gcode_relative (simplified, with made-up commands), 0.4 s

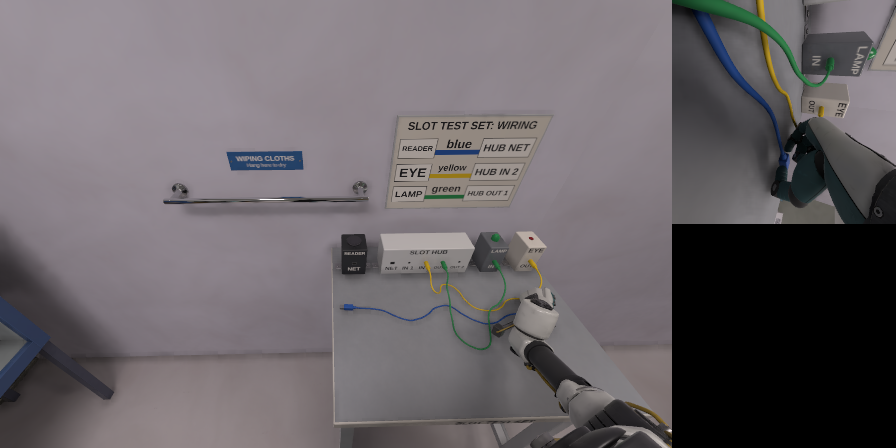R 275 -775 2, -32 -69 -64, 91 -42 0, 12, tips 17 28 106, 17 66 108, 6 44 74, -10 40 66, -22 39 59. Base. Camera 73 -36 706, 73 -29 -62, -37 -93 0

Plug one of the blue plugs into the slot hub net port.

G91 G1 X0.4 Y-0.2 Z-0.3 A0.0 B0.0 C0.0 S5.4
M100 (thumb) -0.3 -1.4 0.1
M100 (index) 0.2 -2.6 0.4
